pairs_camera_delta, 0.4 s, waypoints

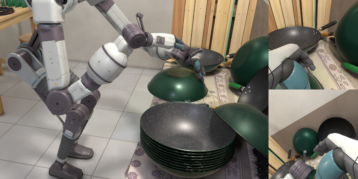R 162 -221 1405, 22 3 98, 96 16 -22, 119, tips 21 -14 152, 30 130 154, 6 130 155. L 401 -81 1712, 49 82 29, -24 45 -86, 60, tips 21 -18 153, 30 -98 155, 5 -98 154. Base. Camera 1347, 2 -89 -46

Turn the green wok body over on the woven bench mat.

R: position x=+0 y=+0 z=+0 | L: position x=-31 y=-2 z=+7 rotation rx=-0.2 ry=-0.5 rz=+0.3 grip=+1 thumb thumb_x=+0 thumb_y=+0 thumb_z=+0 index index_x=+0 index_y=+1 index_z=+0 middle middle_x=+0 middle_y=+0 middle_z=+1 | base forward=+0 left=+0 turn_left=+0.0
